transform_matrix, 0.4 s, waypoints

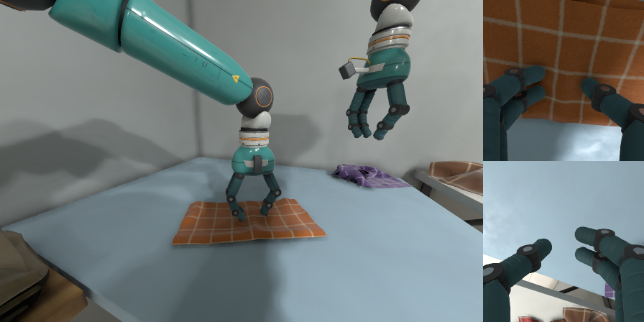R 518 -314 159, -1 -1 -100, 100 1 -1, 23, tips 0 -21 145, 12 19 147, -12 19 147. L 513 -62 -14, -1 -1 -100, 6 -100 1, 36, tips 0 26 146, 12 -26 147, -12 -26 147. Base. Head -5 15. Camera 195 -8 187, 96 -8 -26, -9 -100 0
right matrix: -0.012 1.000 -0.009 0.518 1.000 0.012 -0.006 -0.314 -0.006 -0.009 -1.000 0.159; gripper: 0.023; thumb: 0.000 -0.021 0.145; index: 0.012 0.019 0.147; middle: -0.012 0.019 0.147
left matrix: 0.998 0.064 -0.005 0.513 0.064 -0.998 -0.006 -0.062 -0.006 0.006 -1.000 -0.014; gripper: 0.036; thumb: 0.000 0.026 0.146; index: 0.012 -0.026 0.147; middle: -0.012 -0.026 0.147
base: 0.000 0.000 0.000
head: -0.088 0.263

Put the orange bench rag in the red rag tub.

right matrix: -0.012 1.000 -0.009 0.519 1.000 0.012 -0.006 -0.313 -0.006 -0.009 -1.000 0.159; thumb: 0.000 -0.022 0.146; index: 0.012 0.019 0.146
left matrix: 0.998 0.070 -0.005 0.513 0.069 -0.998 -0.012 -0.058 -0.006 0.012 -1.000 -0.012; gripper: 0.035
base: 0.000 0.000 0.001
